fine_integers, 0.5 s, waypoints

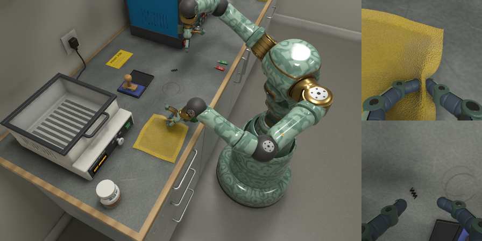R 399 -239 1001, 0 -1 -100, 44 90 0, 26, tips 0 -19 96, 0 18 96. L 563 7 882, 45 -45 -77, -58 -80 14, 1, tips 0 7 95, 0 -5 94. Camera 699 569 1629, -19 -58 -79, -95 32 -1
39907,-23923,100076,7141,30563,-83,2610,0,-1855,9599,0,1845,9645,56325,674,88166,25735,-7618,8443,105,0,667,9479,0,-528,9402

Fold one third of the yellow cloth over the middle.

39910,-23902,100069,7137,30561,-104,2515,0,-1747,9593,0,1858,9643,57895,2394,90078,24119,-3457,7529,0,0,-537,8827,0,989,8565
